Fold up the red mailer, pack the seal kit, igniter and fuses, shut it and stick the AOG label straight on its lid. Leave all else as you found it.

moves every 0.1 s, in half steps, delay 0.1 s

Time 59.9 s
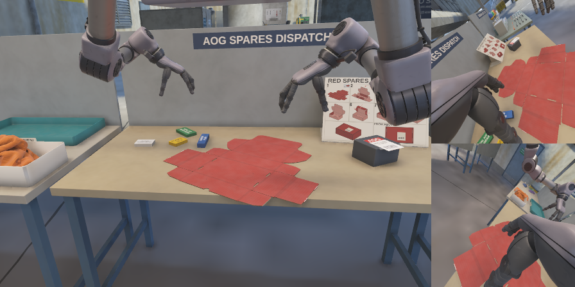C521 R559561468500600500401500511096t515488623i526605624m505606625r484606622l460602603e587537395 L456561543500600500403500476096t515512623i526395624m505394625r484394622l460398603e418521464

R500524500e500524500 L500524500e500524500
R500536500e500536500 L498536499e500536500
R500544500e498542499 L500544500e501542498
R500554500e497546497 L500556500e501546498
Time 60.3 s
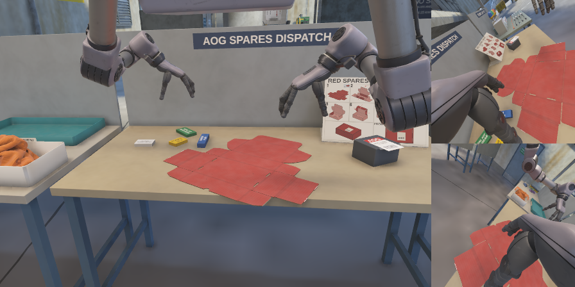C521 R559567468500600500401500511096t515488623i526605624m505606625r484606622l460602603e587544395 L456567543500600500403500476096t515512623i526395624m505394625r484394622l460398603e418528464

R500550500e498544499 L500550500e501546498
R500544500e500544500 L500544500e500544500
R500540500e500542500 L502540501e500542500
R500542500e500542500 L500542500e500542500
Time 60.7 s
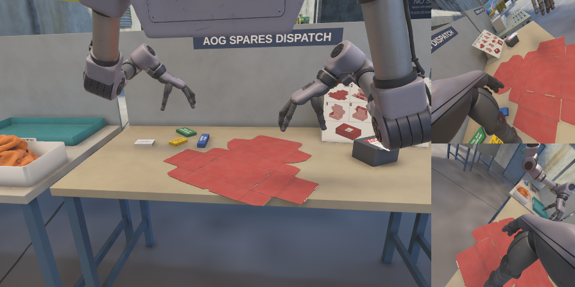C521 R559576468500600500401500511096t515488623i526605624m505606625r484606622l460602603e587551394 L456576543500600500403500476096t515512623i526395624m505394625r484394622l460398603e418535464

R500544500e500544500 L500544500e500544500
R500544500e500544500 L500542500e500544500
R500542500e500542500 L500542500e500542500
R500542500e500542500 L500542500e500542500
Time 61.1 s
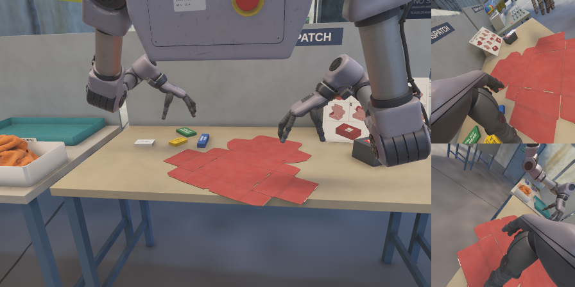C521 R559586468500600500401500511096t515488623i526605624m505606625r484606622l460602603e587562394 L456586543500600500403500476096t515512623i526395624m505394625r484394622l460398603e418547464

R500540500e500542500 L500542500e500542500
R500542500e500542500 L500540500e500542500
R500540500e500542500 L500540500e500542500
R500544500e500544500 L500542500e500544500
